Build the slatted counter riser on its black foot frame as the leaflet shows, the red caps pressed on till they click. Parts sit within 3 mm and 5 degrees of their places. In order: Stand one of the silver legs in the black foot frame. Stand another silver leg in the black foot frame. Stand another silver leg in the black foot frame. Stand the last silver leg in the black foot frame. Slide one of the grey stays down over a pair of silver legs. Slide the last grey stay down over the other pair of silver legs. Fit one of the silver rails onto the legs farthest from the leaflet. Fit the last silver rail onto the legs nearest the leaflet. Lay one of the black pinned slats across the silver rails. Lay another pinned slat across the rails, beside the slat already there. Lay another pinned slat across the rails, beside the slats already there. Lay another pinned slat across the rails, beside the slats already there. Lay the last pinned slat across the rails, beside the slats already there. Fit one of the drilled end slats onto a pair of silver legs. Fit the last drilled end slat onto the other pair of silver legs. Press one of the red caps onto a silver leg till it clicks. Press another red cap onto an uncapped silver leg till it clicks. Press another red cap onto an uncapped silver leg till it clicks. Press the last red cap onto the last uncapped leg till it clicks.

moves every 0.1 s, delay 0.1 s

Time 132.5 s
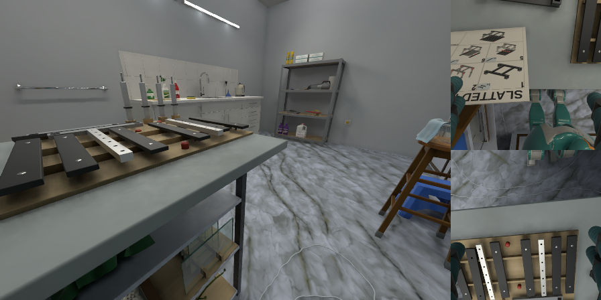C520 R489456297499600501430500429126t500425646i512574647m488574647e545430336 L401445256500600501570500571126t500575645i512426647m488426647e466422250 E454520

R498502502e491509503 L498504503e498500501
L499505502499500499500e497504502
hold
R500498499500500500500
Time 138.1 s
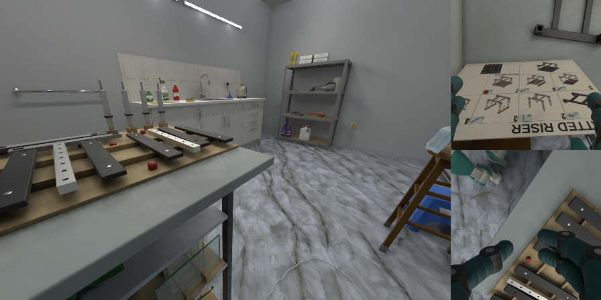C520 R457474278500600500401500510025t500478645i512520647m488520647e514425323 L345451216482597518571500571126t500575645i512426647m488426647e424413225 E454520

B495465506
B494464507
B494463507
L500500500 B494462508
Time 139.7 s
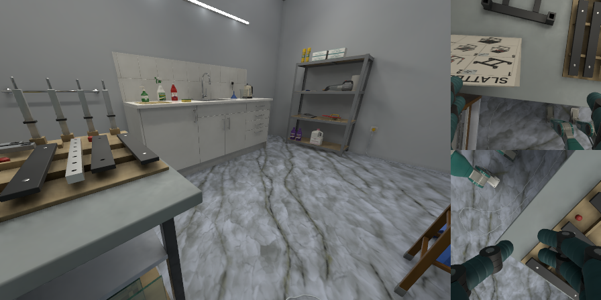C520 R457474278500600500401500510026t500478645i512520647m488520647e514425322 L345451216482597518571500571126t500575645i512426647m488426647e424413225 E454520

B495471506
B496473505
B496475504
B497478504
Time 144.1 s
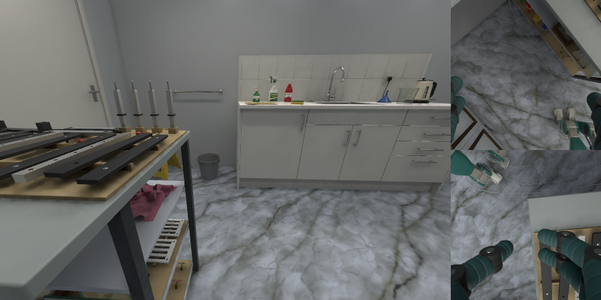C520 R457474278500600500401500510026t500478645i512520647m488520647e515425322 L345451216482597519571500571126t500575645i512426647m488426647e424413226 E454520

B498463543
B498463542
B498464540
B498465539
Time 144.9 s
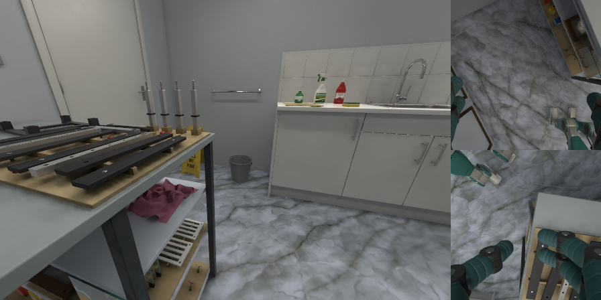C520 R457474278500600500401500510026t500478645i512520647m488520647e515425323 L345451216482597519571500571126t500575645i512426647m488426647e424413226 E454520

B498472531
B498474529
B498476527
B498478525
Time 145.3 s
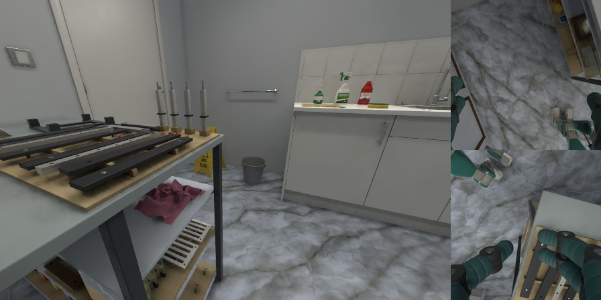C520 R457474278500600500401500510026t500478645i512520647m488520647e515425323 L345451216482597519571500571126t500575645i512426647m488426647e424413226 E454520

B499480523
B499482521
B499484518
B499486516
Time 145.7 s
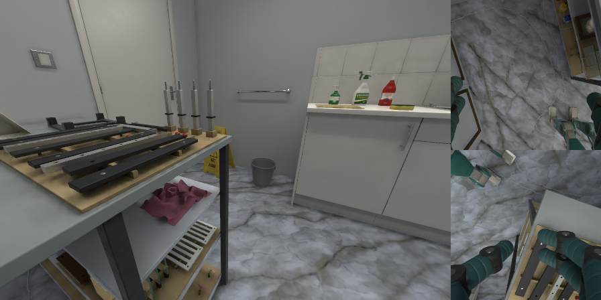C520 R457474278500600500401500510026t500478645i512520647m488520647e515425323 L345451216482597518571500571126t500575645i512426647m488426647e425413226 E454520

B499488513
B499490511
B499493508
B500495506
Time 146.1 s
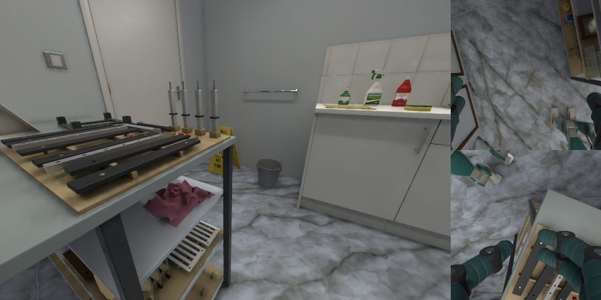C520 R457474278500600500401500510026t500478645i512520647m488520647e515425323 L345451216482597518571500571126t500575645i512426647m488426647e425413226 E454520

hold
B500499501
B499498501
B500496503
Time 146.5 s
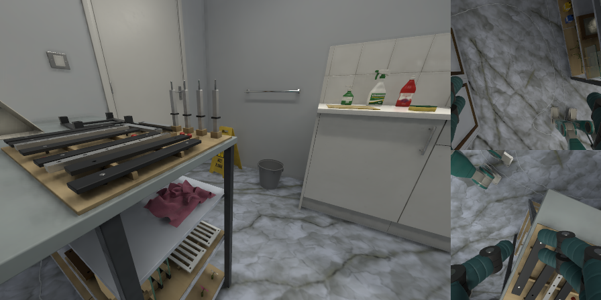C520 R457474278500600500401500510026t500478645i512520647m488520647e515425324 L345451216482597518571500571126t500575645i512426647m488426647e425413226 E454520

B500493504
B500490505
B500488506
B500485508
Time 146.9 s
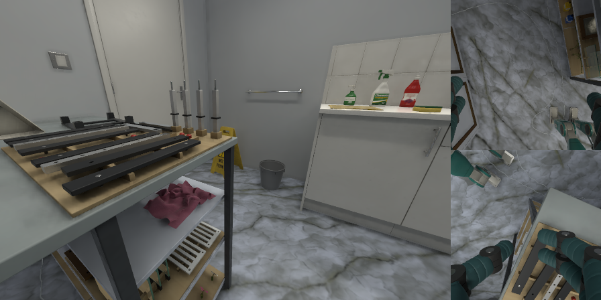C520 R457474278500600500401500510026t500478645i512520647m488520647e515425323 L345451216482597518571500571126t500575645i512426647m488426647e425413226 E454520

B500483509
B500481510
B499479511
B499477513
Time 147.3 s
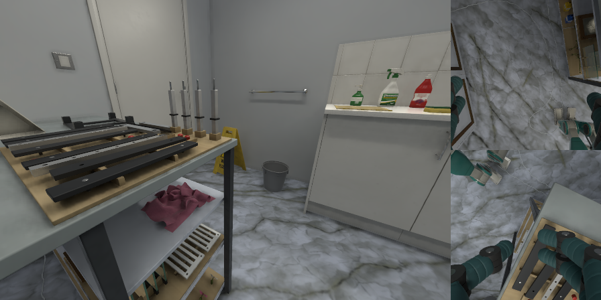C520 R457474278500600500401500510026t500478645i512520647m488520647e515425323 L345451216482597519571500571126t500575645i512426647m488426647e425413226 E454520

B500475514
B500474515
B500472515
B500470516
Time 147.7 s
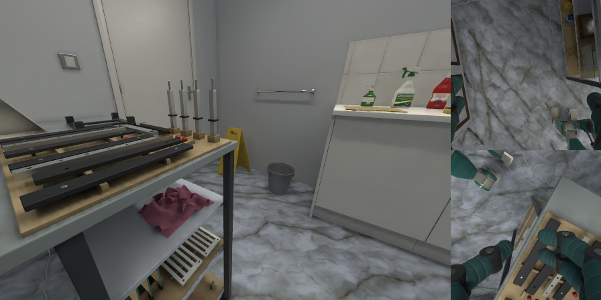C520 R457474278500600500401500510026t500478645i512520647m488520647e515425323 L345451216482597519571500571126t500575645i512426647m488426647e424413226 E454520

B500468517
B500466518
B500465519
B500465520
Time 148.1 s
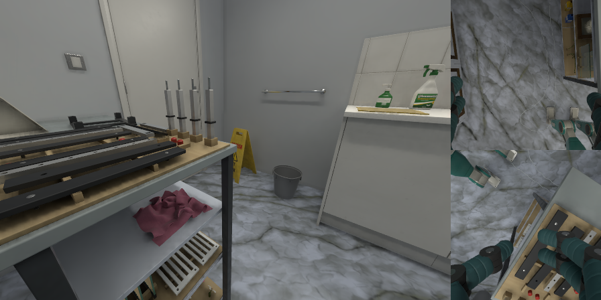C520 R457474278500600500401500510026t500478645i512520647m488520647e515425322 L345451216482597519571500571126t500575645i512426647m488426647e424413225 E454520

B500464520
B500462520
B500461521
B500461521
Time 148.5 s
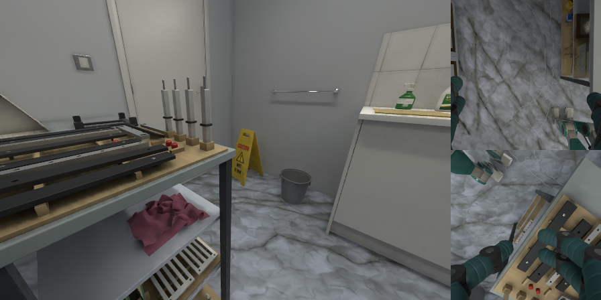C520 R457474278500600500401500510026t500478645i512520647m488520647e515425322 L345451216482597519571500571126t500575645i512426647m488426647e424413225 E454520

B500461521
B500461521
B500461522
B500461522
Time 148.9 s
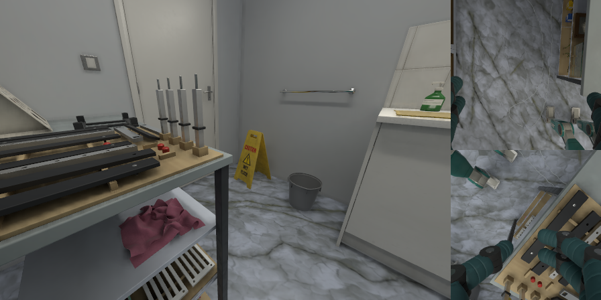C520 R457474278500600500401500510026t500478645i512520647m488520647e515425322 L345451216482597519571500571126t500575645i512426647m488426647e424413225 E454520

B500461521
B500461521
B500461521
B500462520
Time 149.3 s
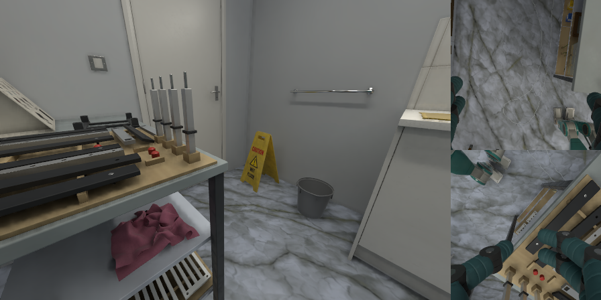C520 R457474278500600500401500510026t500478645i512520647m488520647e515425322 L345451216482597519571500571126t500575645i512426647m488426647e424413225 E454520

B500463520
B500464519
B500466519
B500467518
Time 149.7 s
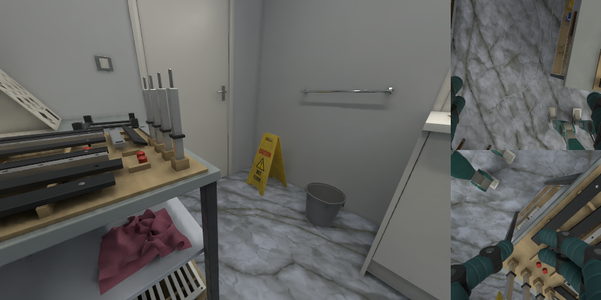C520 R457474278500600500401500510026t500478645i512520647m488520647e514425322 L345451216482597519571500571126t500575645i512426647m488426647e424413225 E454520

B500468518
B500469517
B500471516
B500473514
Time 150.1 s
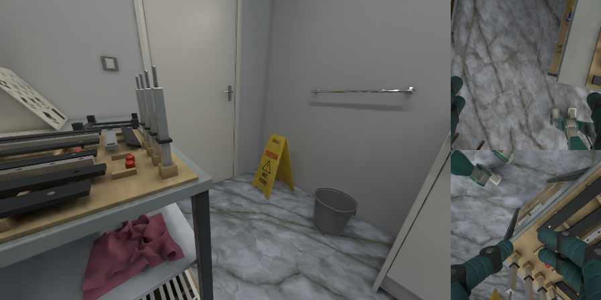C520 R457474278500600500401500510026t500478645i512520647m488520647e515425322 L345451216482597519571500571126t500575645i512426647m488426647e424413225 E454520

B500475513
B500477513
B500479512
B500481510
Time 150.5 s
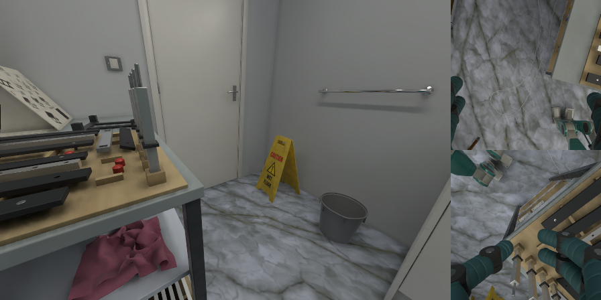C520 R457474278500600500401500510026t500478645i512520647m488520647e515425323 L345451216482597518571500571126t500575645i512426647m488426647e425413226 E454520

B500483509
B500485508
B500488507
B500490505
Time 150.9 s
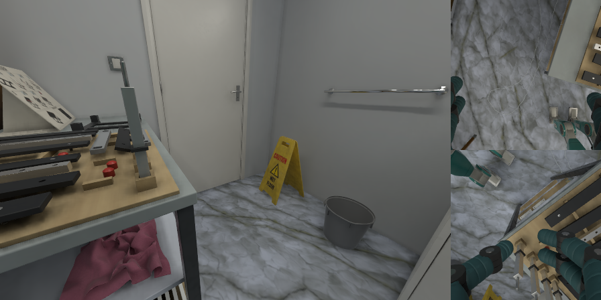C520 R457474278500600500401500510026t500478645i512520647m488520647e515425323 L345451216482597518571500571126t500575645i512426647m488426647e425413226 E454520

B500493504
B499495503
hold
hold
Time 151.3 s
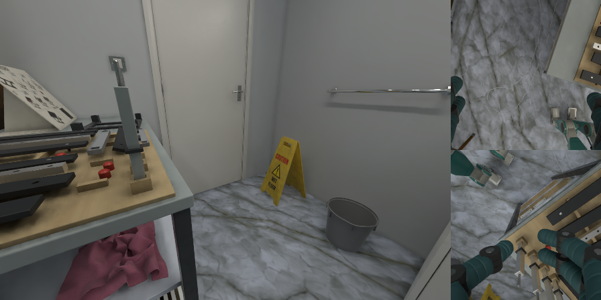C520 R457474278500600500401500510026t500478645i512520647m488520647e515425323 L345451216482597518571500571126t500575645i512426647m488426647e425413226 E454520

hold
hold
hold
hold
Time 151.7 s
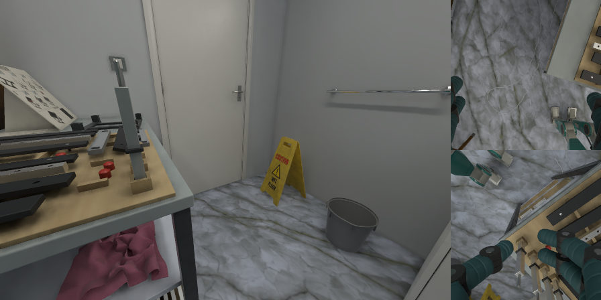C520 R457474278500600500401500510026t500478645i512520647m488520647e515425324 L345451216482597518571500571126t500575645i512426647m488426647e425413226 E454520

hold
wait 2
B500498502
B499496505
B498493508
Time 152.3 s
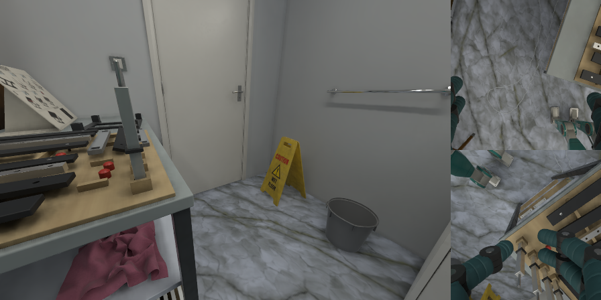C520 R457474278500600500401500510026t500478645i512520647m488520647e515425324 L345451216482597518571500571126t500575645i512426647m488426647e425413226 E454520

B498490511
B497486515
B496484518
B496481521
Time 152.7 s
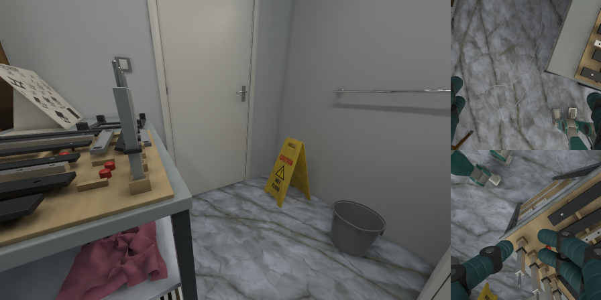C520 R457474278500600500401500510026t500478645i512520647m488520647e515425324 L345451216482597519571500571126t500575645i512426647m488426647e426413226 E454520

B496479523
B495477526
B495474528
B494472531
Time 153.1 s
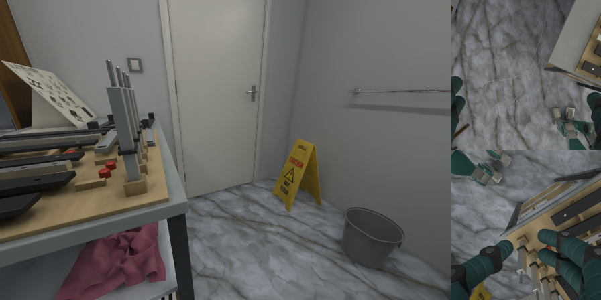C520 R457474278500600500401500510026t500478645i512520647m488520647e515425324 L345451216482597519571500571126t500575645i512426647m488426647e425413226 E454520

B494470533
B494468535
B494466537
B493465539
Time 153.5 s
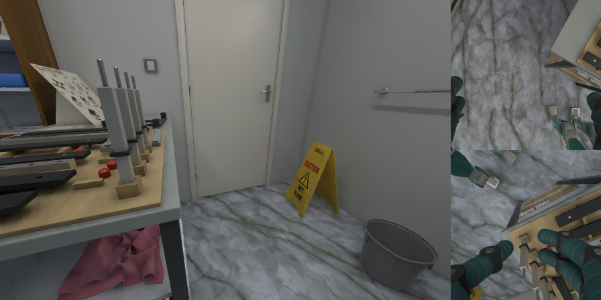C520 R457474278500600500401500510026t500478645i512520647m488520647e515425324 L345451216482597519571500571126t500575645i512426647m488426647e425413226 E454520

B493464540
B493463541
B493462542
B492461543
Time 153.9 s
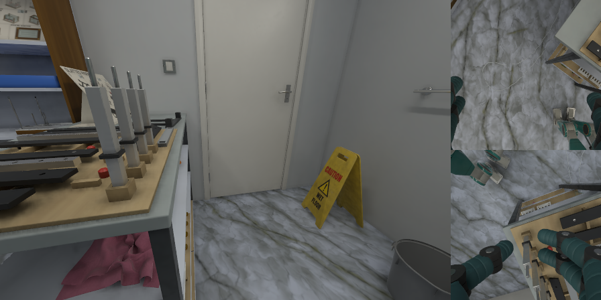C520 R457474278500600500401500510026t500478645i512520647m488520647e515425324 L345451216482597519571500571126t500575645i512426647m488426647e425413226 E454520

B492461544
B493461544
B493461543
B493461543
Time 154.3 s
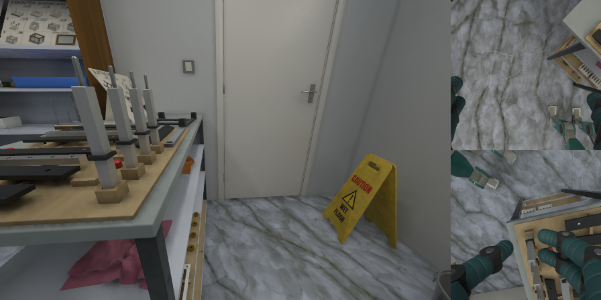C520 R457474278500600500401500510026t500478645i512520647m488520647e515425324 L345451216482597519571500571126t500575645i512426647m488426647e425413226 E454520

B493461543
B492462542
B492463541
B493464539
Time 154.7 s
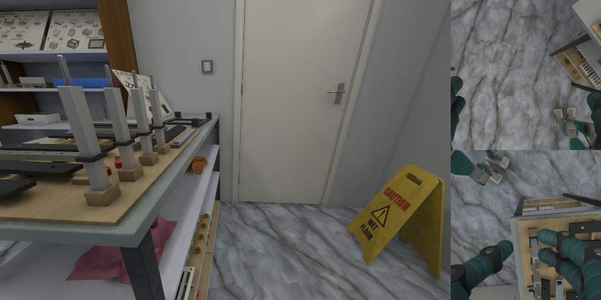C520 R457474278500600500401500510026t500478645i512520647m488520647e515425324 L345451216482597519571500571126t500575645i512426647m488426647e425413226 E454520

B494466538
B494467536
B494469535
B494471533
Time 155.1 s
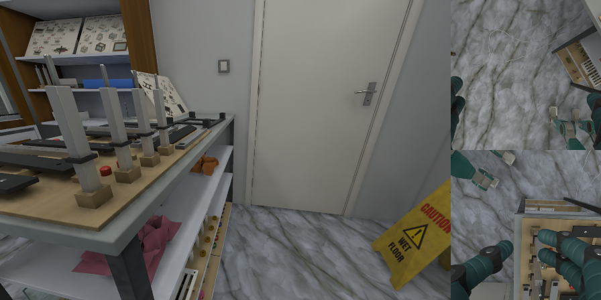C520 R457474278500600500401500510026t500478645i512520647m488520647e515425324 L345451216482597519571500571126t500575645i512426647m488426647e425413226 E454520

B494473530
B495475527
B495477525
B496480523
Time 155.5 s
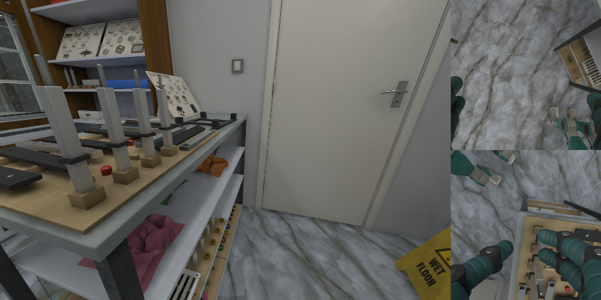C520 R457474278500600500401500510026t500478645i512520647m488520647e515425324 L345451216482597519571500571126t500575645i512426647m488426647e425413226 E454520

B496482520
B497485516
B497488513
B498491510
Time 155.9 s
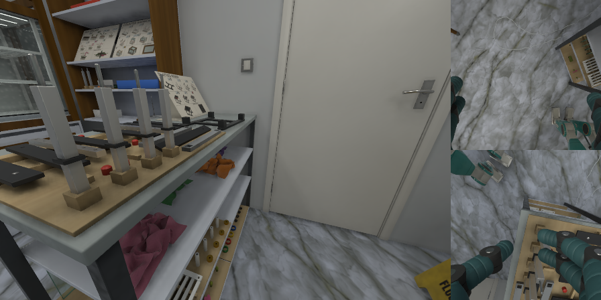C520 R457474278500600500401500510026t500478645i512520647m488520647e515425324 L345451216482597519571500571126t500575645i512426647m488426647e425413226 E454520

B499494508
B499497504
B500498501
B500497501
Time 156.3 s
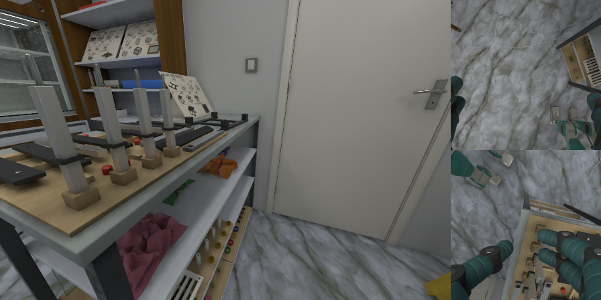C520 R457474278500600500401500510026t500478645i512520647m488520647e515425324 L345451216482597518571500571126t500575645i512426647m488426647e425413226 E454520

B501494504
B502491506
B503488508
B503485509
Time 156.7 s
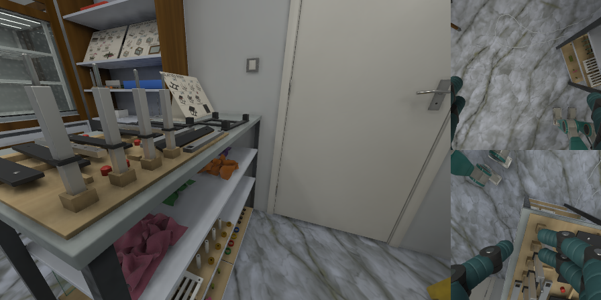C520 R457474278500600500401500510026t500478645i512520647m488520647e515425324 L345451216482597519571500571126t500575645i512426647m488426647e425413226 E454520

B503482511
B504480513
B505477515
B505475516
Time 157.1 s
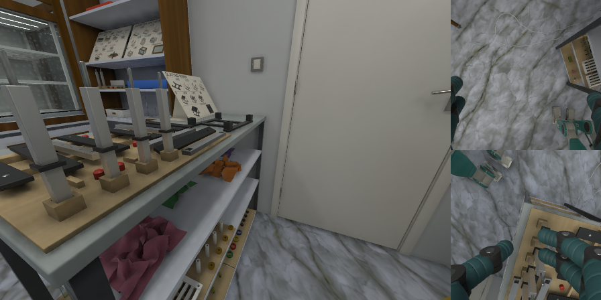C520 R457474278500600500401500510026t500478645i512520647m488520647e515425324 L345451216482597519571500571126t500575645i512426647m488426647e425413226 E454520

B506473518
B506470519
B507468520
B507467521
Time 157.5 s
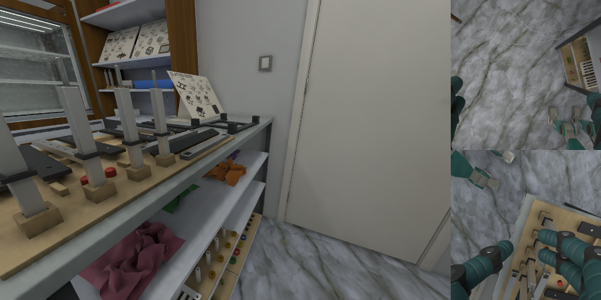C520 R457474278500600500401500510026t500478645i512520647m488520647e515425324 L345451216482597519571500571126t500575645i512426647m488426647e425413226 E454520

B507465523
B508464523
B508463524
B508462524
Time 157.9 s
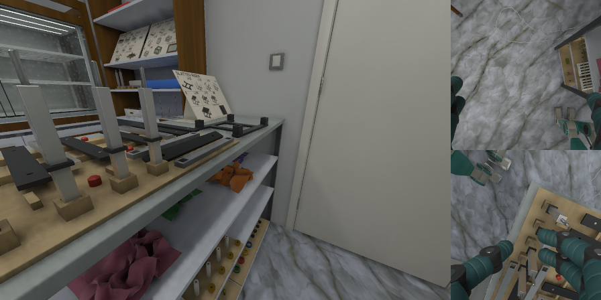C520 R457474278500600500401500510026t500478645i512520647m488520647e515425324 L345451216482597519571500571126t500575645i512426647m488426647e425413226 E454520

B508462525
B509462525
B509461525
B508461524
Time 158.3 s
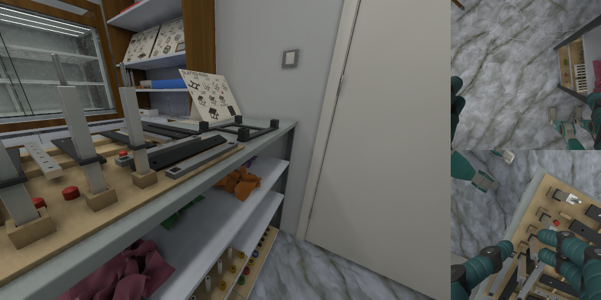C520 R457474278500600500401500510026t500478645i512520647m488520647e515425324 L345451216482597519571500571126t500575645i512426647m488426647e425413226 E454520

B508462524
B508463524
B508464524
B507465523
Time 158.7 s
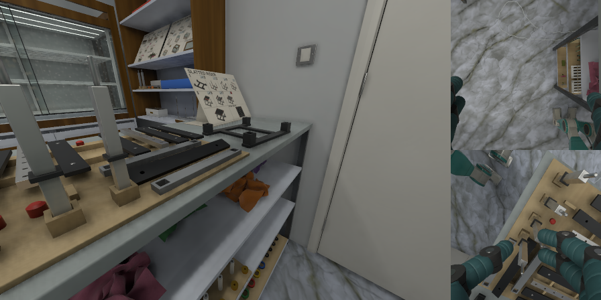C520 R457474278500600500401500510026t500478645i512520647m488520647e515425324 L345451216482597519571500571126t500575645i512426647m488426647e425413226 E454520

B507467521
B507468520
B506470519
B506472518
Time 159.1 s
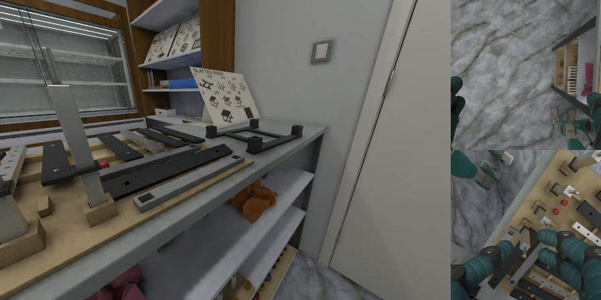C520 R457474278500600500401500510026t500478645i512520647m488520647e515425324 L345451216482597519571500571126t500575645i512426647m488426647e425413226 E454520

B506474517
B505476515
B504479513
B503482512
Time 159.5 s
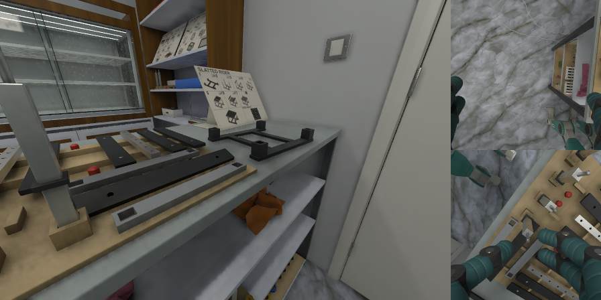C520 R457474278500600500401500510026t500478645i512520647m488520647e515425324 L345451216482597518571500571126t500575645i512426647m488426647e425413226 E454520

B503485510
B503487508
B502490506
B501494504
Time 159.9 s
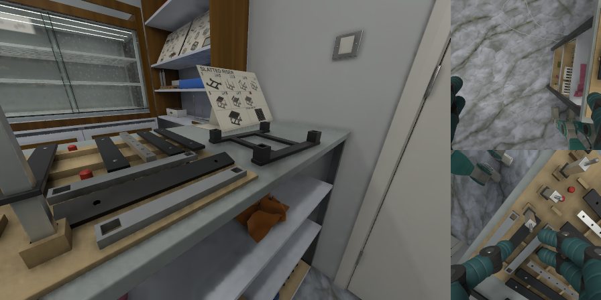C520 R457474278500600500401500510026t500478645i512520647m488520647e515425324 L345451216482597518571500571126t500575645i512426647m488426647e425413226 E454520

B501497502
hold
hold
hold
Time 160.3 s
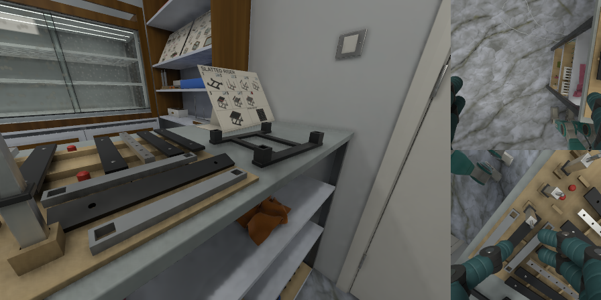C520 R457474278500600500401500510026t500478645i512520647m488520647e515425324 L345451216482597518571500571126t500575645i512426647m488426647e425413226 E454520

hold
E500498
E500483
E500460
E500444
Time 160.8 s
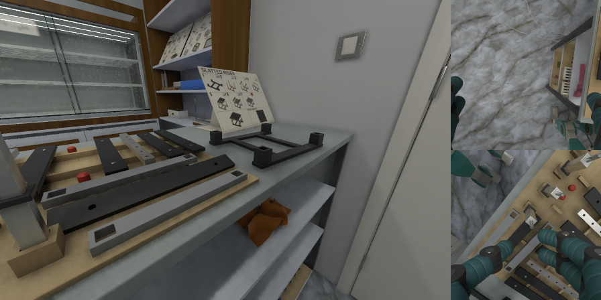C519 R457474278500600500401500510026t500478645i512520647m488520647e515425324 L345452216482597518571500571126t500575645i512426647m488426647e425413226 E454519

E500446
hold
hold
hold
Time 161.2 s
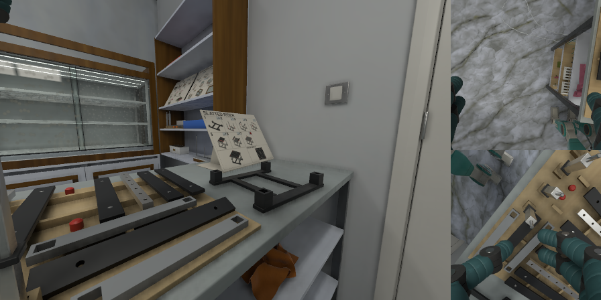C506 R457479278500600500401500510026t500478645i512520647m488520647e515430324 L345457216482597518571500571126t500575645i512426647m488426647e425418226 E454507

hold
hold
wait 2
R499508500
R499517500500499500500
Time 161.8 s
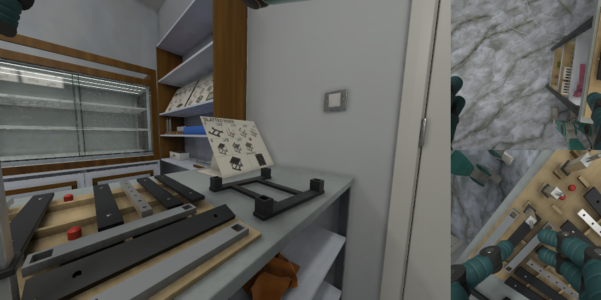C505 R457480278500600500401500510026t500478645i512520647m488520647e515431324 L345457216482597518571500571126t500575645i512426647m488426647e425418226 E454506

R498525501
R497528501500499500500
R498530501500499500500
R498529501
